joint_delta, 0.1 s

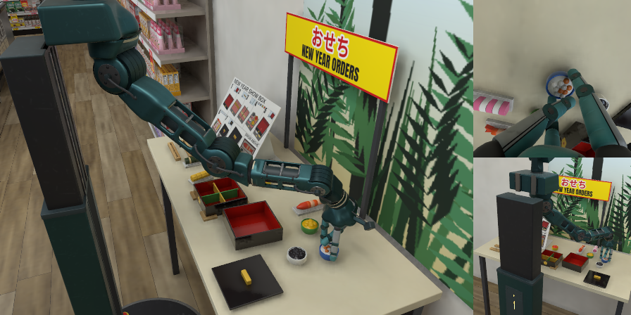R joints 32 44 46 22 -56 145, 594 -284 39, 0 0 -100, -100 7 0, 58, tips 0 35 135, 35 20 164, -32 18 164. Torso joints 740. Base. Camera 88 -1014 810, 25 83 -49, 96 -29 -2

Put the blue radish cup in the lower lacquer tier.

R500500499500500500485t500500501i476487497m523487495
